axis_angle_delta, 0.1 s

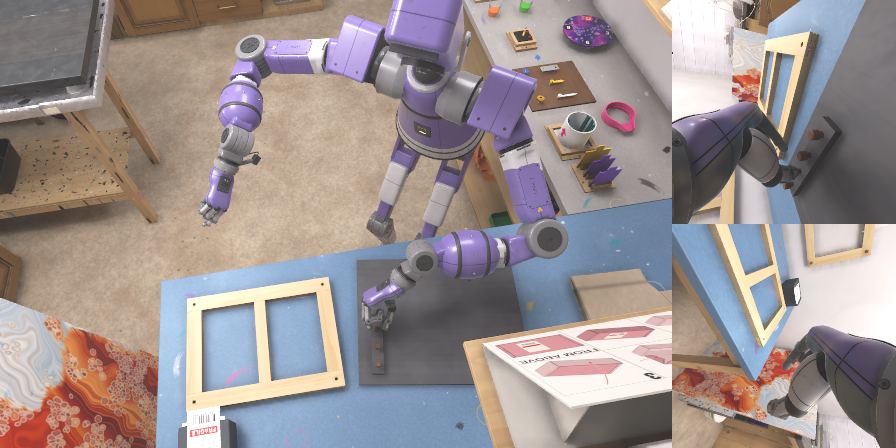R 560 -394 167, 46 -54 -71, 76 65 0, 32, tips 14 14 125, 15 79 126, 7 44 74, -10 40 66. L 569 147 64, 58 34 -74, -50 86 0, 12, tips 15 -28 124, 15 -66 125, 7 -43 74, -10 -40 66. Base. Camera 914 285 1230, -41 -29 -87, -52 86 -4

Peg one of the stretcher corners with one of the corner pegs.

right position: 0.0 0.0 0.0; gripper: 3.3; thumb: 0.0 0.0 0.0; index: 0.0 -0.1 0.0; middle: 0.0 0.0 0.0; ring: 0.0 0.0 0.0
left position: 0.0 0.0 -1.6; rotation: -0.79 0.62 0.00 0.5; gripper: 1.2; thumb: 0.0 0.0 0.0; index: 0.0 0.0 0.0; middle: 0.0 0.0 0.0; ring: 0.0 0.0 -0.1
base: 0.0 0.0 0.0
